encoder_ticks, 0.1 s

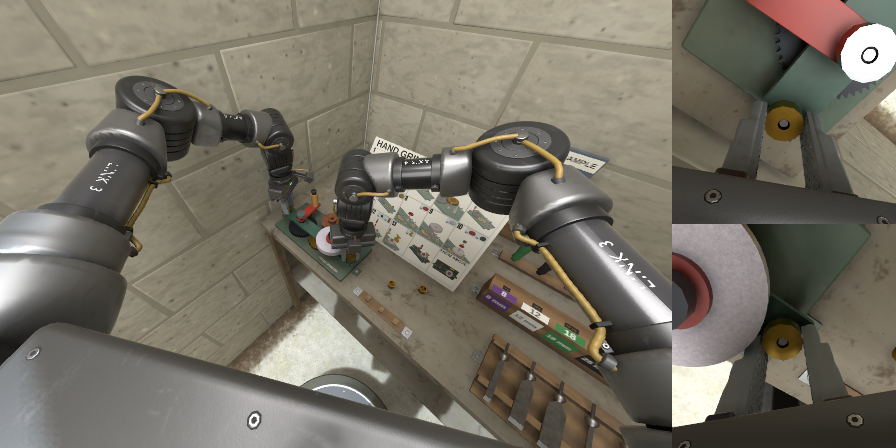R joints 94 -9 -110 83 -71 7 -15, 480 50 67, 0 0 -100, 30 -95 0, 28. L joints 99 23 -127 69 -61 19 -136, 629 292 67, 0 0 -100, -100 8 0, 27. Torso joints 775. Base. Camera 127 16 617, 64 14 -76, 21 -98 0
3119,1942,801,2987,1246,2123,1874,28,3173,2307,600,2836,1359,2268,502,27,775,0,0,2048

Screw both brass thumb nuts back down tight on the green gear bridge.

3139,1936,766,2995,1284,2143,1800,43,3162,2309,618,2823,1344,2262,571,42,776,0,0,2048
